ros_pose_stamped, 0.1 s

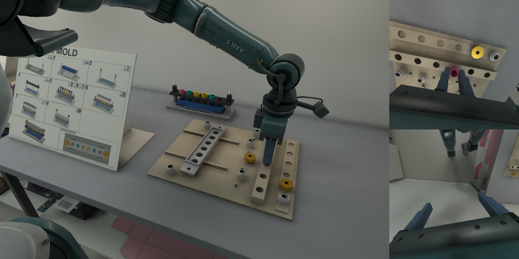R 317 -153 492, 0 0 -100, 0 100 0, 110. L 387 424 59, 0 0 -100, -33 -94 0, 21. Base. Camera 246 -42 425, -7 84 -54, 100 8 0
right_pose: {position: {x: 0.3169, y: -0.1534, z: 0.4923}, orientation: {x: 0.000, y: -1.000, z: -0.001, w: 0.000}}
right_gripper: {position: 0.1100}
left_pose: {position: {x: 0.3872, y: 0.4241, z: 0.0594}, orientation: {x: 0.986, y: -0.166, z: 0.000, w: 0.000}}
left_gripper: {position: 0.0212}
base: {forward: 0.0000, left: 0.0000, turn_left: 0.000}

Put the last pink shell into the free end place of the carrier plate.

right_pose: {position: {x: 0.3168, y: -0.1534, z: 0.4923}, orientation: {x: 0.000, y: -1.000, z: -0.001, w: 0.000}}
left_pose: {position: {x: 0.3872, y: 0.4241, z: 0.0747}, orientation: {x: 0.986, y: -0.166, z: 0.000, w: 0.000}}
left_gripper: {position: 0.0153}
base: {forward: -0.0001, left: -0.0002, turn_left: 0.000}
